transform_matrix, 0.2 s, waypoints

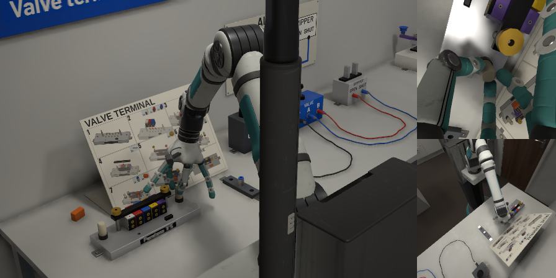R 617 -142 70, 5 23 -97, 86 -50 -8, 22, tips 0 -18 145, 97 -32 142, 15 14 147, -6 18 146, -91 -29 145. Base. Camera -527 703 935, 68 -57 -45, -66 -75 -3
matrix: 0.502 0.864 0.049 0.617 0.835 -0.498 0.234 -0.142 0.227 -0.076 -0.971 0.070; gripper: 0.022; thumb: 0.000 -0.018 0.145; index: 0.097 -0.032 0.142; middle: 0.015 0.014 0.147; ring: -0.006 0.018 0.146; little: -0.091 -0.029 0.145
base: 0.000 0.000 0.000

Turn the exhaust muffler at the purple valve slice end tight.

matrix: 0.502 0.863 0.049 0.617 0.834 -0.499 0.235 -0.142 0.227 -0.077 -0.971 0.070; gripper: 0.026; thumb: 0.000 -0.019 0.145; index: 0.101 -0.033 0.139; middle: 0.016 0.015 0.147; ring: -0.009 0.019 0.147; little: -0.097 -0.031 0.141
